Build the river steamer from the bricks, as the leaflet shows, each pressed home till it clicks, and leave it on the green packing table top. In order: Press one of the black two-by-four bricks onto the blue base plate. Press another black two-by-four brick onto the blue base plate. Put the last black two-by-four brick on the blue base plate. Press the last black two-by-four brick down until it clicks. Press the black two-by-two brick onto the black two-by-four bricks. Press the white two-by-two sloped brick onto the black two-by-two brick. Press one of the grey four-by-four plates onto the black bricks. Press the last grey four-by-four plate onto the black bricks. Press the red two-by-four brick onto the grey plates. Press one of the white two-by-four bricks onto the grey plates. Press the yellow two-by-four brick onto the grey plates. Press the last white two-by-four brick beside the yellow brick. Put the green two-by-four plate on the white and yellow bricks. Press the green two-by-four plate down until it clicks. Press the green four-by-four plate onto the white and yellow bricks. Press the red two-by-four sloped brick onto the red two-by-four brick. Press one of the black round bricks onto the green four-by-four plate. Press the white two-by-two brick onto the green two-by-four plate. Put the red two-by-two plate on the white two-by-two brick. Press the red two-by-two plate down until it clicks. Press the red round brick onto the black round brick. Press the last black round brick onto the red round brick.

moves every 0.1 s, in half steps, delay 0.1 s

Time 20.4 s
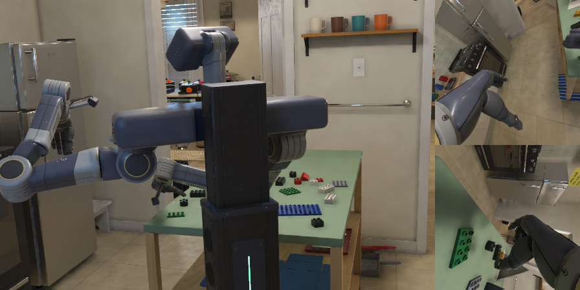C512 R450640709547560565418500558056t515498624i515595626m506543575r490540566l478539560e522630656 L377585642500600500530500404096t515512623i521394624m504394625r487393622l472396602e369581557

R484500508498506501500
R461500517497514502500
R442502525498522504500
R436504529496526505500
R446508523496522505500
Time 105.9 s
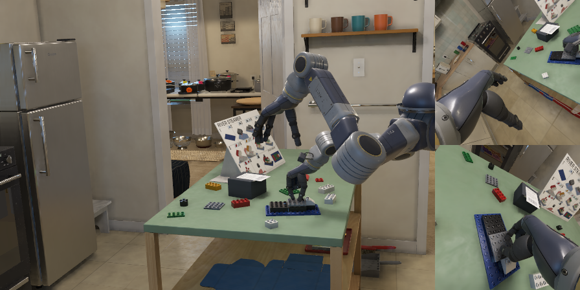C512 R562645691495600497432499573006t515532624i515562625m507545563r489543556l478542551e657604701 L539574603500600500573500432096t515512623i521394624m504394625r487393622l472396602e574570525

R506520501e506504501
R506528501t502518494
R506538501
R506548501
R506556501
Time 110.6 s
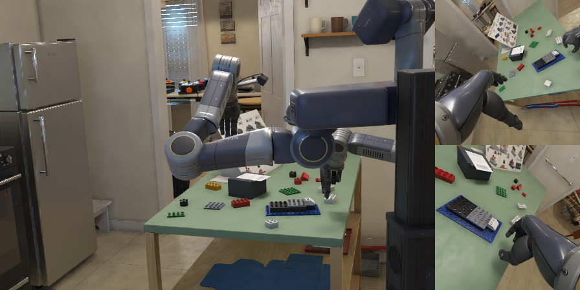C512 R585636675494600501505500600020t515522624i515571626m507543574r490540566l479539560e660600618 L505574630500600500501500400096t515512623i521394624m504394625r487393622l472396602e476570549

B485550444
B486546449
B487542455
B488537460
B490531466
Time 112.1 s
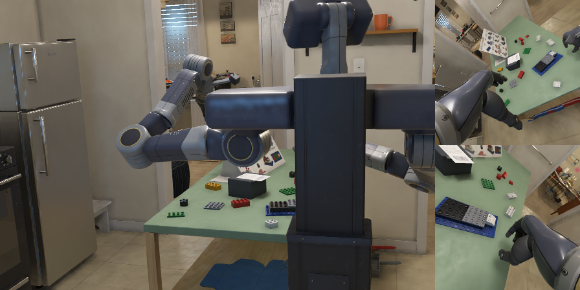C512 R580636671494600502531500595020t515522624i515571626m507543574r490540566l479539560e637600593 L492574649500600500475500403096t515512623i521394624m504394625r487393622l472396602e441570580

B518542515
B520547518
B522551519
B523555521
B524559522
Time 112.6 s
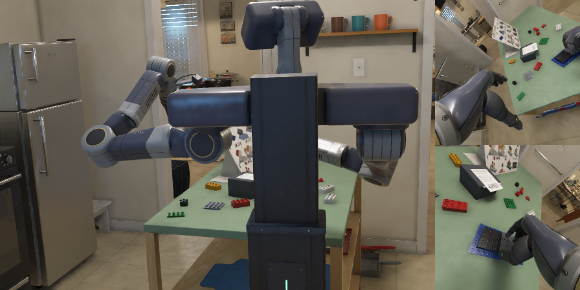C512 R548636689494600502525500597020t515522624i515571626m507543574r490540566l479539560e611600614 L461574661500600500481500402096t515512623i521394624m504394625r487393622l472396602e417570589

B526561523
B526562523
B526562523
B526561523
B526560522
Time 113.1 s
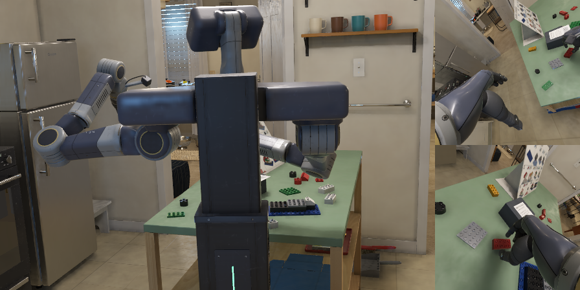C512 R503636709494600501516500599020t515522624i515571626m507543574r490540566l479539560e573600640 L418574674500600500490500400096t515512623i521394624m504394625r487393622l472396602e382570598

B524558521
B523555520
B521550519
B520545517
B517540515
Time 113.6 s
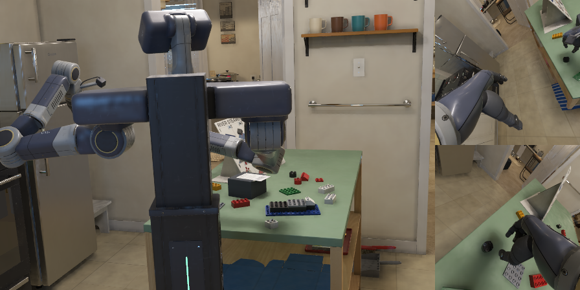C512 R461637724494600501508500600020t515522624i515571626m507543574r490540566l479539560e536600661 L380574682500600500498500400096t515512623i521394624m504394625r487393622l472396602e349570604

B515534513
B512528510
B509521508
B506513505
B503505502
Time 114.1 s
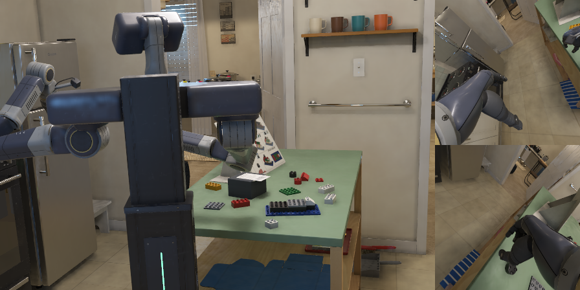C512 R439637731494600501504500600020t515522624i515571626m507543574r490540566l479539560e515600672 L360574685501600500502500400096t515512623i521394624m504394625r487393622l472396602e330570606

hold
hold
hold
hold
hold
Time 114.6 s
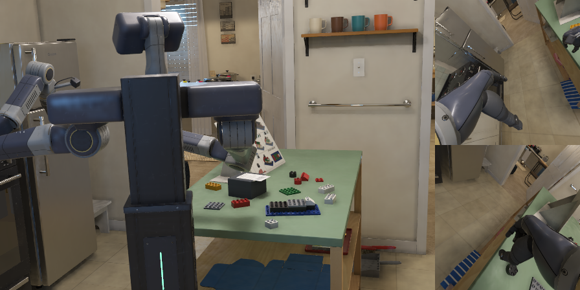C512 R439636731494600501504500600020t515522624i515571626m507543574r490540566l479539560e513600673 L360574685500600500502500400096t515512623i521394624m504394625r487393622l472396602e329570606

hold
hold
R526498488500494500500
R549500481499486498500
R570502472501480497500
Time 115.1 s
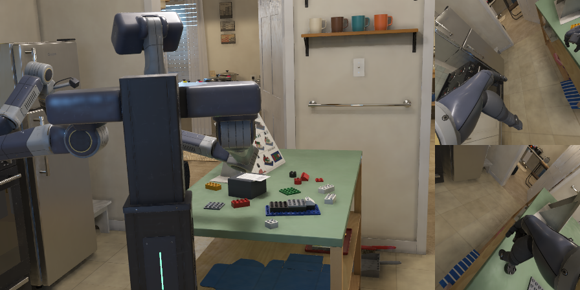C512 R442636730494600500501500600020t515522624i515571626m507543574r490540566l479539560e515601672 L359574686500600500503500400096t515512623i521394624m504394625r487393622l472396602e329570606

R586502467501478497500e588524463
R592504465501476497500e593520455
R591508464501474497500e587520447
R591512464500474496500e582520439
R589516465498474497500e575518431
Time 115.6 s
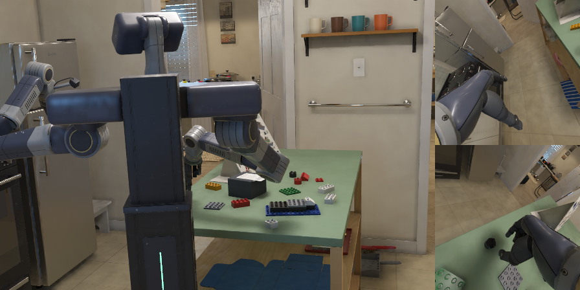C512 R466638721497600500478499598020t515522624i515571626m507543574r490540566l479539560e539608661 L360574686500600500503500400096t515512623i521394624m504394625r487393622l472396602e329570606

R587524466499476498500e568518424
R584530468501476497500e559516422
R563532476501480497500e541512438
R540530484501486497500
R519518493
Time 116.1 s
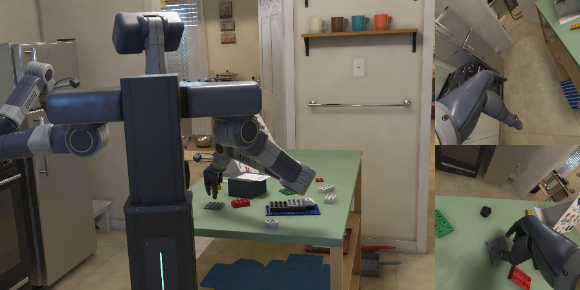C512 R487646713500600500458499591020t515522624i515571626m507543574r490540566l479539560e556612641 L360574685500600500503500400096t515512623i521394624m504394625r487393622l472396602e329570606

hold
R502500499500500500500
hold
R501500497
R501510497
R502520499
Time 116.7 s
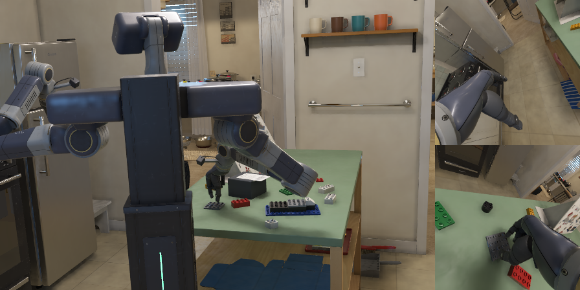C512 R488648713500600500456500590020t515522624i515571626m507543574r490540566l479539560e557613638 L360574686500600500503500400096t515512623i521394624m504394625r487393622l472396602e329570606

R502524499
R502522499
R500512500
hold
R501502497i500501500
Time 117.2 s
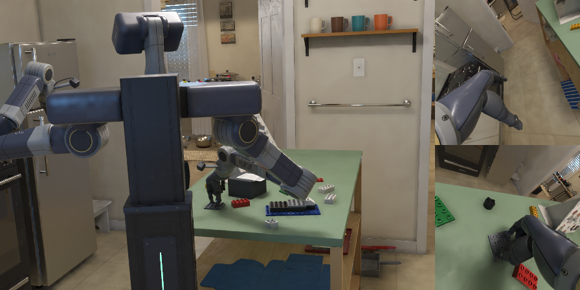C512 R488653713500600501456500590019t515522624i515570625m507543574r490540566l479539560e556615636 L360574685500600500503500400096t515512623i521394624m504394625r487393622l472396602e329570606

Rt500503500i500496500
Rt500504500i500495500
hold
Rt500504500i500494500
Rt500499500i500494500
Ri501494500
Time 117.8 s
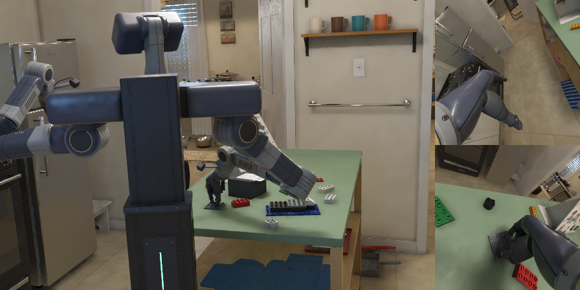C512 R488653713500600501456499590014t515525624i515566626m507543574r490540566l479539560e556615636 L360574685500600500503500400096t515512623i521394624m504394625r487393622l472396602e329570606

Rt501500500i500496499
Rt501508498i502491497r500500499l500500499
Rm500500498r500500498l500500498
Rm500500497r500500497l500500497
Rt500507499r500500497
R501504497t500506500i500494499m500500497l500501498
Rt500505499r500501498l500501498
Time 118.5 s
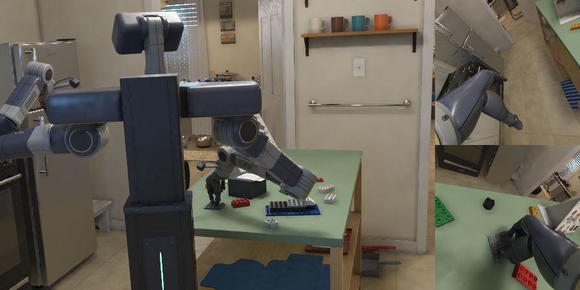C512 R488652713500600501456499590007t515530623i516560624m507544571r490540563l479539557e556615636 L360574685500600500503500400096t515512623i521394624m504394625r487393622l472396602e329570606

R501502497t501506499i501492498m500500497r500501498
R501492497t501507498i501491497r500501498l500500498
R507476496500498500500t501508498i502490497m500500498r500501498
R529456489500494500500t501510497i502489496m500500498 L501498497
R555446479500492500500t501511497m500501498r500501498l500501498e540470477
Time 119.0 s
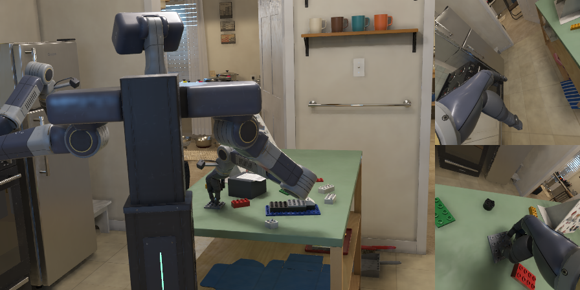C512 R488650713500600500455500590006t515530623i516559625m507544568r490542560l478540555e557614637 L360574686500600500503500400096t515512623i521394624m504394625r487393622l472396602e329570606

R575454469500490500500t501509498i501491497m500500497r499501497e547472454
R589468465498488501500t501511497i502489496l501501498e543480437
R595480463498488501500t501513496i502487495m500500497r500501498l500501498e538484429
R596488465500488500500t502515495i503485494e530486429
R596494465500488500500t502517494i503483493m500501499r500500499e522488429
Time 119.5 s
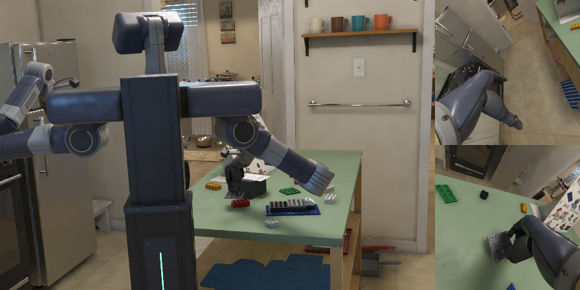C512 R509640705500600500447500585006t515530624i516559625m507544564r490543557l478541552e568608622 L360574685500600500503500400096t515512623i521394624m504394625r487393622l472396602e329570606

R596498465500488500500e515490434
R598500464500488500500t501511497i501489496m500501499e510488441
R595502463499488498500t501507498i500492497r500500499
R586502467499488498500
R571504474500490500500
